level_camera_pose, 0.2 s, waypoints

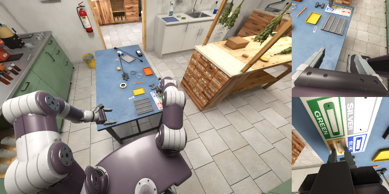R 137 826 690, -12 94 33, -93 0 -36, 26. L -247 665 318, 58 73 36, 45 8 -89, 94. Camera 848, 0 80 60, 100 0 0
R534706422488594533407500464026 L438666329558573536545508411094

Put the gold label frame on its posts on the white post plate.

R534706422488594532407500464024 L438666329558573536545509411094
